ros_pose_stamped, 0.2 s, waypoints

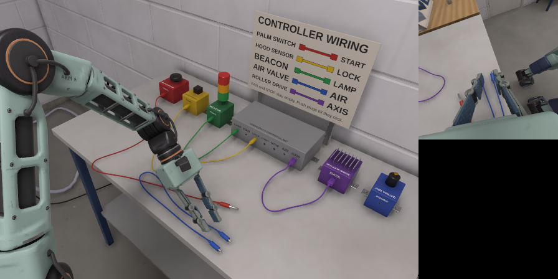R 414 -28 91, -2 -68 -73, -100 3 0, 29. Base. Camera 66 -337 755, 57 50 -65, 67 -75 0
pose: {position: {x: 0.4136, y: -0.0283, z: 0.0911}, orientation: {x: 0.647, y: -0.668, z: 0.255, w: 0.264}}
gripper: {position: 0.0290}
base: {forward: 0.0000, left: 0.0000, turn_left: 0.000}

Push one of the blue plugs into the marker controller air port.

pose: {position: {x: 0.4140, y: -0.0281, z: 0.0909}, orientation: {x: 0.647, y: -0.668, z: 0.255, w: 0.264}}
base: {forward: -0.0022, left: -0.0114, turn_left: 0.000}
